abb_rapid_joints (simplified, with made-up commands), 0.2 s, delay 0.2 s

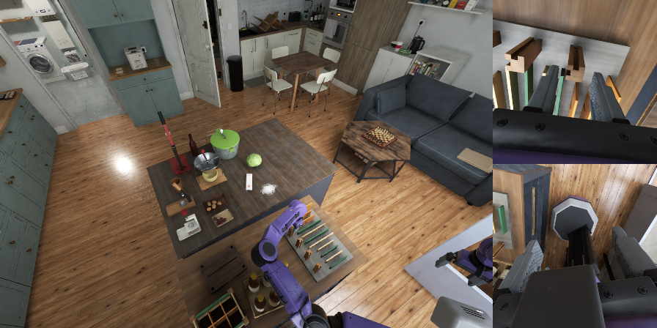R joints 156 53 56 108 -5 -126 112, 401 -240 413, 0 0 -100, -35 -94 0, 94. L joints 123 58 43 90 -47 -87 5, 533 383 147, 0 0 -100, 68 74 0, 42. Torso joints 836. Base. Camera -82 421 1315, 64 25 -73, 33 -94 -3
T_ROB_R: MoveAbsJ [155.8,53.3,55.8,108.3,-5.3,-125.6,111.7], v10, fine, tool0;
T_ROB_R: g_MoveTo 94.0;
T_ROB_L: MoveAbsJ [122.9,58.1,43.4,90.2,-47.2,-86.6,5.2], v10, fine, tool0;
T_ROB_L: g_MoveTo 42.0;
Set_torso [835.8];
Set_base [0.0,0.0,0.0];

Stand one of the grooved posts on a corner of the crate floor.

T_ROB_L: MoveAbsJ [119.0,57.2,42.3,89.9,-50.9,-80.6,3.7], v100, fine, tool0;
Set_base [0.1,0.0,0.0];
